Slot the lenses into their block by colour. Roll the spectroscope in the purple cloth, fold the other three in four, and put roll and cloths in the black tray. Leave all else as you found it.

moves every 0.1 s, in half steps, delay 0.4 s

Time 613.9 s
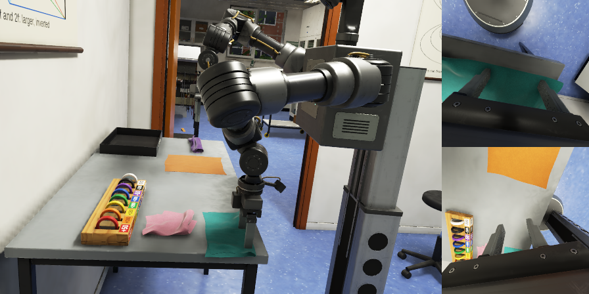C515 R489558570500600499585501553044e509467625 L526615464500600500509500400094e505516414

hold
hold
L499488497
L496476494501502498496
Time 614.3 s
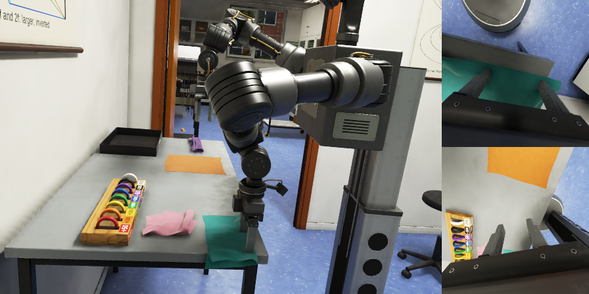C515 R489558570500600499585501553044e509467625 L526615459500600500510500400094e509516408

L495472487506502501500
L493472480513502501493
L495476470517500501500
L492482462523500503496
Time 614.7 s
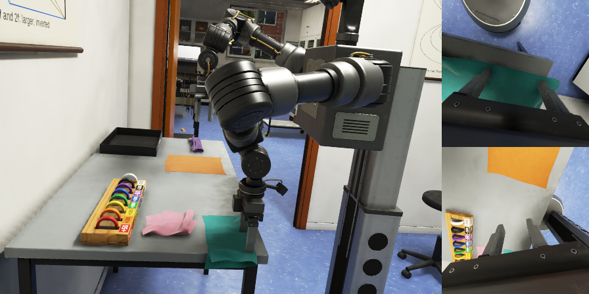C515 R489558570500600499585501553044e509467625 L526614459500600500510500400095e509515408

L491486459525500502500
L491486459525500502497
L490484463525500502500
L491484464525500502497
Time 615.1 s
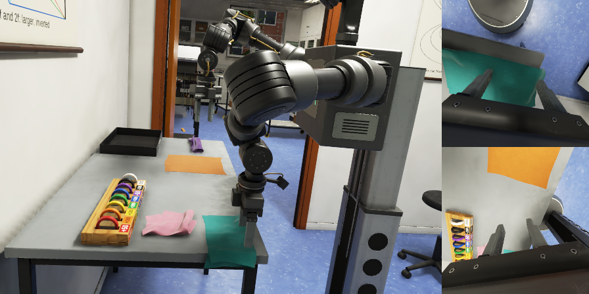C515 R489558570500600499585501553044e509467625 L525608455500600508509508401088e519511395

L490486461527500503500
L490490461527500503497
L492498462527500503500
L491506464529500504497
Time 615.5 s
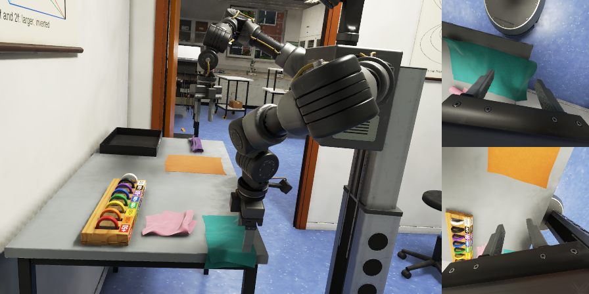C515 R489558570500600499585501553044e509467625 L523605446498596527508527404081e544510377

L491512466529500504500
L488514467532500503497
L490514467532500503500
L491514466532498503500
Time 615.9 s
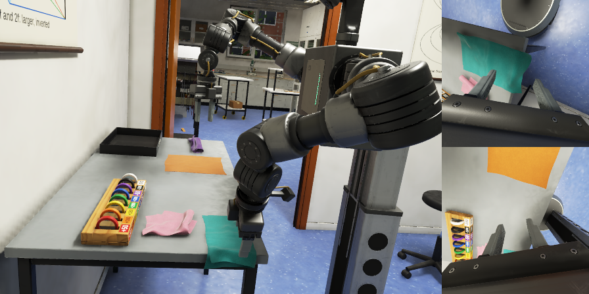C515 R489558570500600499585501553044e509467625 L521603438497589546508546411075e563511370

L490516467529498504500
L492518473529500504497
L494526482527500503500
L496534494525500502500
